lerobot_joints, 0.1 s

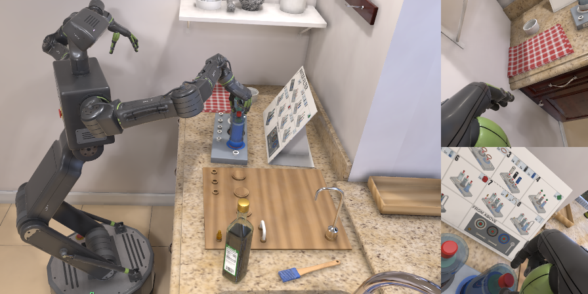R joints 114 32 -104 87 73 -85 83, 593 -183 196, 1 0 -100, 88 -48 1, 18, tips 16 24 124, 15 70 126, 6 43 72, -10 40 64, -21 39 56. L joints 112 107 -62 131 103 -97 26, 260 405 250, 0 -1 -100, -100 0 0, 96, tips 15 12 123, 21 -106 124, 4 -106 125, -13 -107 122, -28 -104 102. Torso joints 422. Base. Camera -106 -1470 1022, 36 74 -57, 92 -39 7
{"right_j1.pos": 114.0, "right_j2.pos": 31.6, "right_j3.pos": -103.7, "right_j4.pos": 86.6, "right_j5.pos": 73.1, "right_j6.pos": -85.1, "right_j7.pos": 83.2, "right_grip.pos": 18, "right_thumb_x.pos": 15.5, "right_thumb_y.pos": 24.1, "right_thumb_z.pos": 124.3, "right_index_x.pos": 15.1, "right_index_y.pos": 69.9, "right_index_z.pos": 125.7, "right_middle_x.pos": 6.0, "right_middle_y.pos": 43.3, "right_middle_z.pos": 72.3, "right_ring_x.pos": -9.9, "right_ring_y.pos": 40.4, "right_ring_z.pos": 63.9, "right_little_x.pos": -21.4, "right_little_y.pos": 39.5, "right_little_z.pos": 56.2, "left_j1.pos": 111.9, "left_j2.pos": 107.4, "left_j3.pos": -61.6, "left_j4.pos": 131.1, "left_j5.pos": 102.7, "left_j6.pos": -97.2, "left_j7.pos": 26.0, "left_grip.pos": 100, "left_thumb_x.pos": 15.0, "left_thumb_y.pos": 12.0, "left_thumb_z.pos": 123.1, "left_index_x.pos": 21.1, "left_index_y.pos": -105.7, "left_index_z.pos": 124.2, "left_middle_x.pos": 4.0, "left_middle_y.pos": -106.2, "left_middle_z.pos": 125.3, "left_ring_x.pos": -12.5, "left_ring_y.pos": -106.9, "left_ring_z.pos": 121.5, "left_little_x.pos": -28.1, "left_little_y.pos": -104.4, "left_little_z.pos": 102.2, "t1.pos": 421.6, "forward.pos": 0.0, "left.pos": 0.0, "turn_left.pos": 0.0}

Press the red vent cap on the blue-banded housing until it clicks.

{"right_j1.pos": 114.8, "right_j2.pos": 31.0, "right_j3.pos": -102.8, "right_j4.pos": 84.6, "right_j5.pos": 74.0, "right_j6.pos": -85.8, "right_j7.pos": 81.2, "right_grip.pos": 18, "right_thumb_x.pos": 15.4, "right_thumb_y.pos": 24.2, "right_thumb_z.pos": 124.3, "right_index_x.pos": 15.4, "right_index_y.pos": 70.2, "right_index_z.pos": 125.6, "right_middle_x.pos": 6.0, "right_middle_y.pos": 43.3, "right_middle_z.pos": 74.3, "right_ring_x.pos": -9.9, "right_ring_y.pos": 40.1, "right_ring_z.pos": 65.5, "right_little_x.pos": -21.4, "right_little_y.pos": 39.5, "right_little_z.pos": 58.2, "left_j1.pos": 111.9, "left_j2.pos": 107.4, "left_j3.pos": -61.6, "left_j4.pos": 131.1, "left_j5.pos": 102.7, "left_j6.pos": -97.2, "left_j7.pos": 26.0, "left_grip.pos": 100, "left_thumb_x.pos": 15.0, "left_thumb_y.pos": 12.0, "left_thumb_z.pos": 123.1, "left_index_x.pos": 21.1, "left_index_y.pos": -105.6, "left_index_z.pos": 124.2, "left_middle_x.pos": 4.0, "left_middle_y.pos": -106.2, "left_middle_z.pos": 125.3, "left_ring_x.pos": -12.6, "left_ring_y.pos": -106.9, "left_ring_z.pos": 121.5, "left_little_x.pos": -28.2, "left_little_y.pos": -104.3, "left_little_z.pos": 102.2, "t1.pos": 421.6, "forward.pos": 0.1, "left.pos": -0.1, "turn_left.pos": 0.0}
